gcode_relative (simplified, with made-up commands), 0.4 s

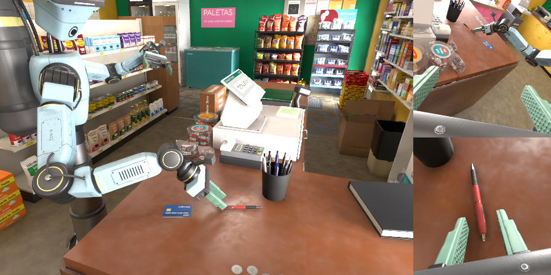R 406 -615 955, 63 -29 -72, -42 -91 0, 39. L 432 99 1233, -9 -93 -35, -95 -3 30, 110. Camera 97 -1183 1450, 38 83 -41, 91 -42 0

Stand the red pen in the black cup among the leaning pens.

T1 G91 G1 X4.1 Y0.6 Z-8.7 A0.0 B0.0 C0.0 S33.7
